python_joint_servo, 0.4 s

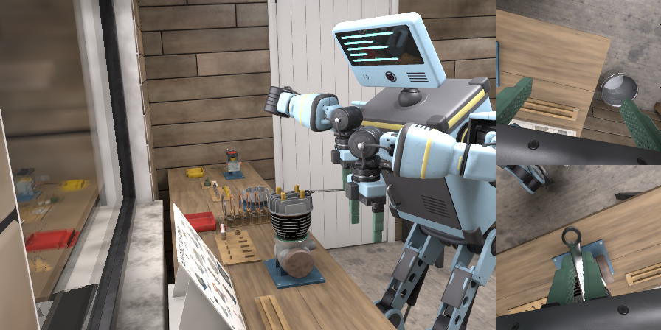R joints 139 21 -95 123 109 -82 129, 338 -39 279, 0 0 -100, 49 87 0, 12. L joints 121 43 -83 102 95 -98 40, 507 207 264, 0 -1 -100, 34 94 -1, 110. Torso joints 403. Base. Camera 1253 959 672, -49 -84 -23, -86 51 -6
right.servo_j([2.427, 0.370, -1.655, 2.155, 1.900, -1.424, 2.258])
right.gripper.move(0.012)
left.servo_j([2.106, 0.749, -1.454, 1.781, 1.656, -1.707, 0.698])
left.gripper.move(0.110)
torso.move(0.403)
base.move(0.000, 0.000, 0.000)

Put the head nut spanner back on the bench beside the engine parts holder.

right.servo_j([2.384, 0.574, -1.599, 2.323, 1.891, -1.497, 1.798])
right.gripper.move(0.000)
